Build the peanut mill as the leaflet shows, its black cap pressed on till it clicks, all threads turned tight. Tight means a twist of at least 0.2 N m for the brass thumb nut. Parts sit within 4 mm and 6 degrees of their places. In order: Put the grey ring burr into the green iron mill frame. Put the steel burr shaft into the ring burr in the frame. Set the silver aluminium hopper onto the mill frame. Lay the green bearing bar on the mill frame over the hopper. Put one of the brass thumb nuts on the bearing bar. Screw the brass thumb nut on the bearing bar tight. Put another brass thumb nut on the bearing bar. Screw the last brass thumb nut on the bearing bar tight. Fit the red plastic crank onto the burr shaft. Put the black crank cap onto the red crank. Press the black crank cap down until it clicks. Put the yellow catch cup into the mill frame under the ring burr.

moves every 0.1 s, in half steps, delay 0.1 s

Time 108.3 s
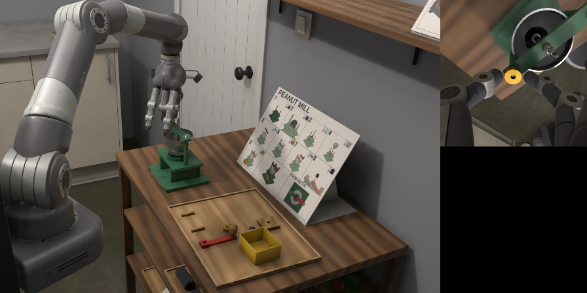C525 R465653636499600498470498405031t500471676i530607670m500526678r470606671e422562552

R500498500500394500500r500508493
R500498500500392500500i500505496r500504496
R500500500500392500500r500503497
R500500500500392500500i500501499r500503497
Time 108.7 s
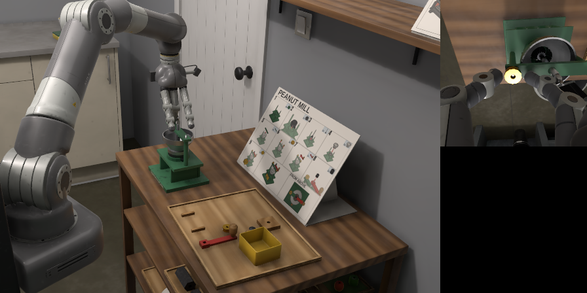C525 R465653636501600498546498411032t500471676i530623658m500527678r470621661e426560550

R500500500501392502500r500503497
R500500500501392502500r500503497e531492485
R500500497500396500500r500503497
R500500497500398500500r500503497
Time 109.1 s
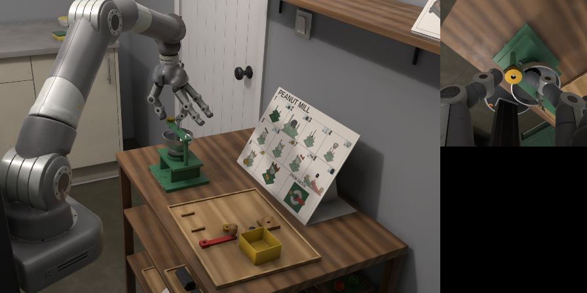C525 R465653637502600500597498474032t500471676i530624657m500527678r470619662e432558547

R498498501500398500500
R500498500500398500500r500503497
R502500499500398500500r500503497
R502500499500400500500
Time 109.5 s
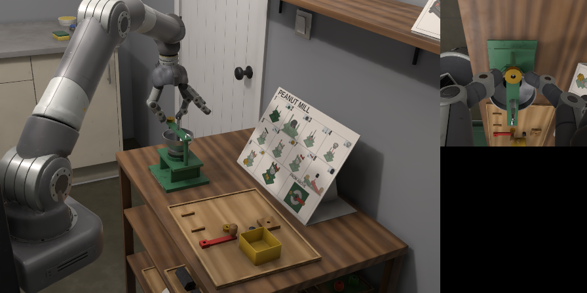C525 R465653637502600501586498551032t500471676i530624657m500527678r470617663e437557545

R500504500498432501500r500505496
R500508500t500502500m500498500r500509492
R500508500500498500500t500510500m500490500
Rt500504499i500499501m500493498r500505495
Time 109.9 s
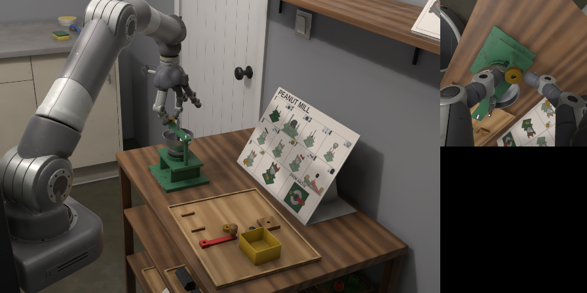C525 R465654637501600501551498586032t500471676i530624657m500527678r470617663e440558544

Rt500501500i500501500m500499500r500505496
Rt500504499i500500501m500493498r500504496
Rt500514495i500495504m500479492r500501499
Rt500523491i500492506m500466484r500497503
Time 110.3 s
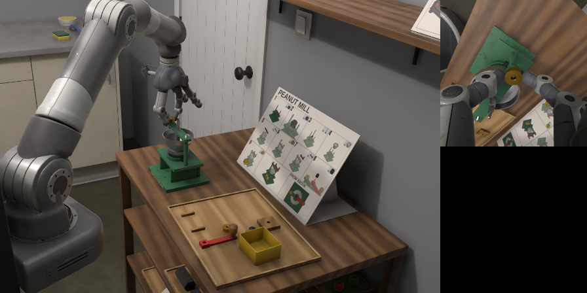C525 R465654637501600501552498586024t500475676i530625657m500522678r470620661e440558544

Rt500525489i500492506m500464481r500494505
Ri500492506m500464482r500493505
Ri500492506r500493505
Ri500492505r500494504
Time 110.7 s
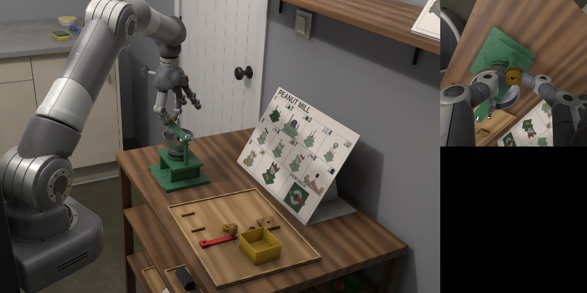C525 R465654637501600501552498586018t500478675i530616664m500519677r470615666e440558544

Ri500492505r500494504
Ri500492505r500494504
Ri500492505r500495503
Ri500492504
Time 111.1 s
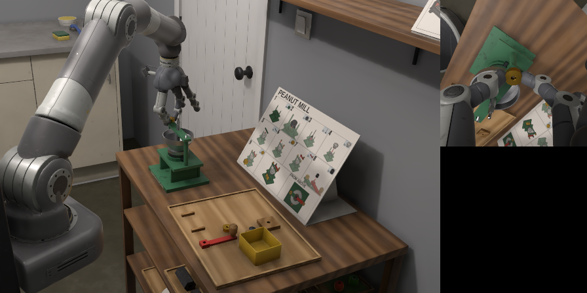C525 R465654637501600501552498586018t500478675i530606670m500519677r470607671e440558544

Ri500492504r500498501
R499496498i500493503r500498501
hold
Rr500497501
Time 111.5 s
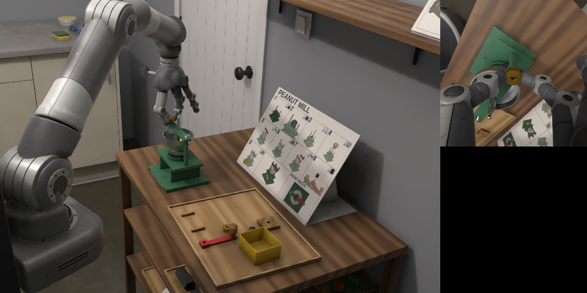C525 R465654636501600501552498586018t500478675i530597675m500519677r470603673e440558544

hold
Rr500497501
R499496498500504500500r500496502
R500496500500518500500
R500496500500528500500r500496502
